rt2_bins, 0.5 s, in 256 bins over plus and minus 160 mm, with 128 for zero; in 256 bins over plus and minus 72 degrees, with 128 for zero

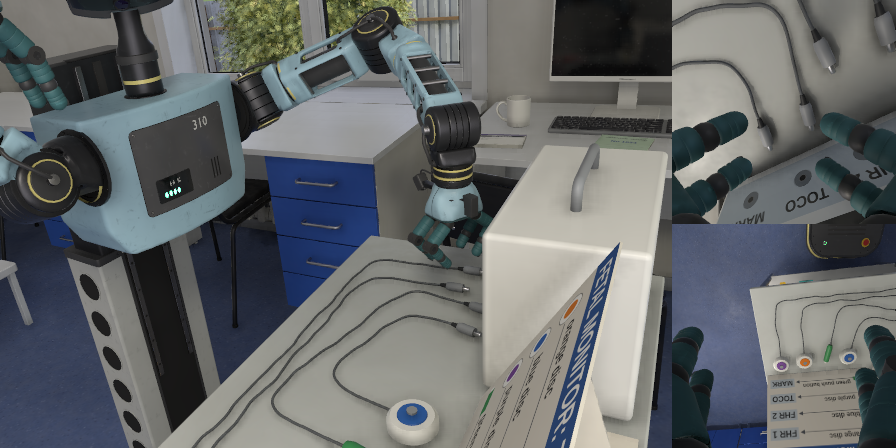R 295 -372 1272, 0 0 -100, 0 100 0, 112, tips 19 -66 131, 19 66 131, -19 66 131, -19 -66 131. L 523 155 902, -1 0 -100, 44 90 0, 45, tips 19 30 114, 19 -30 115, -19 -31 115, -19 31 115. Base. Camera 883 -640 1379, -54 73 -42, 83 55 -10

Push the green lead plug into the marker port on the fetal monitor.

0 128 128 128 128 128 128 0 128 128 128 128 128 128 128 128 128 128 128 128 133 138 113 128 128 144 176 128 125 126 128 132 126 128 131 126 128 125 126 128 128 128
